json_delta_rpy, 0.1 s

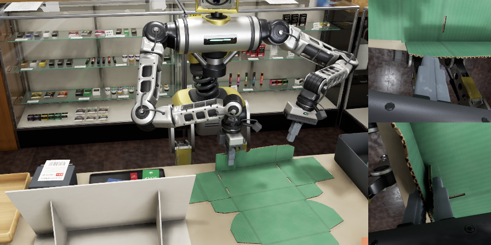R 334 -3 41, 0 1 -100, 100 5 0, 10. L 307 220 96, 3 -29 -96, -1 -96 29, 0. Base. Camera 1477 -344 818, -87 14 -47, 15 99 0

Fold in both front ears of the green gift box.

{"right": {"grip": 0.05}, "left": {"position": {"x": -1.8, "y": 0.8, "z": 0.4}, "rotation": {"roll": -0.1, "pitch": 0.1, "yaw": 0.5}}}
